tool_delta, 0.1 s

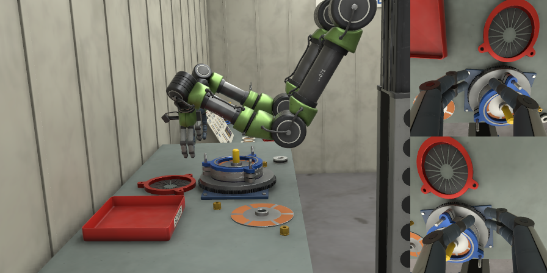R -39 361 1742, -1 100 -6, 14 6 99, 16, tips 0 -15 141, 12 18 144, -12 18 144. L -70 361 1521, 0 100 7, 14 -7 99, 36, tips 0 27 146, 12 -26 147, -12 -26 147. Base. Camera 519, -1 20 98, 100 6 0

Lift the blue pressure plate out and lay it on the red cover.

R471494500501500500520t500488504i500508502m500508502 L470506501500500500499t500500500i500500500m500500500 B500500500
